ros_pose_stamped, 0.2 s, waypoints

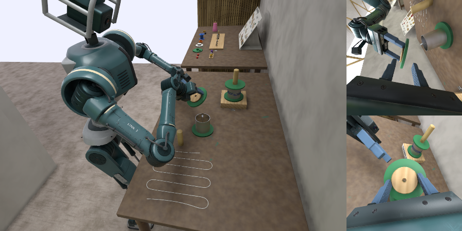R 424 57 195, 52 55 -65, 84 -23 49, 70. L 404 150 181, 35 -94 0, 53 20 -82, 41. Base. Camera 378 -815 765, -7 78 -62, 100 1 -9
right_pose: {position: {x: 0.4237, y: 0.0572, z: 0.1955}, orientation: {x: -0.661, y: -0.622, z: -0.419, w: 0.024}}
right_gripper: {position: 0.0698}
left_pose: {position: {x: 0.4038, y: 0.1498, z: 0.1806}, orientation: {x: 0.088, y: 0.701, z: -0.627, w: 0.327}}
left_gripper: {position: 0.0413}
base: {forward: 0.0000, left: 0.0000, turn_left: 0.000}

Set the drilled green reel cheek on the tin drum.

right_pose: {position: {x: 0.4237, y: 0.0571, z: 0.1957}, orientation: {x: -0.661, y: -0.622, z: -0.420, w: 0.024}}
right_gripper: {position: 0.0604}
left_pose: {position: {x: 0.4130, y: 0.1234, z: 0.1796}, orientation: {x: 0.088, y: 0.701, z: -0.627, w: 0.327}}
base: {forward: -0.0001, left: 0.0001, turn_left: 0.000}
